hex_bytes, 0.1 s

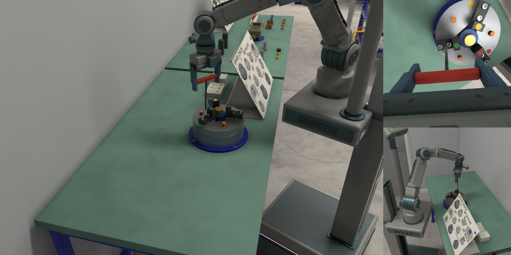R 33 572 1165, 0 100 -1, 80 0 60, 95. Base. Camera 1679, -2 55 84, 100 4 0

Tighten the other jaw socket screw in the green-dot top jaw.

8027F18027FE7FE58B39A800800800
